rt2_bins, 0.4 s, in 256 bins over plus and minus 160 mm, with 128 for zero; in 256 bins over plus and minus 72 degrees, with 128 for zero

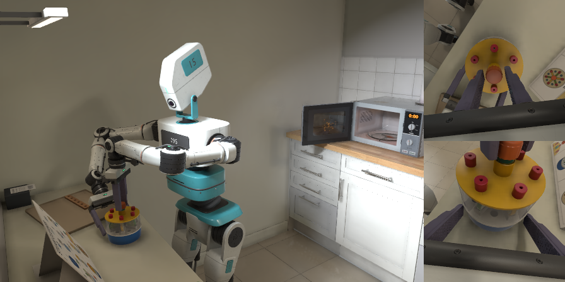R 415 -65 33, 0 77 -64, 100 1 1, 128. L 414 -21 149, 1 0 -100, 80 60 0, 44. Base. Camera 1006 1203 778, -64 -72 -27, -74 67 -3

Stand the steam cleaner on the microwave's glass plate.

0 128 128 128 128 128 128 0 128 128 132 127 128 205 168 128 128 128
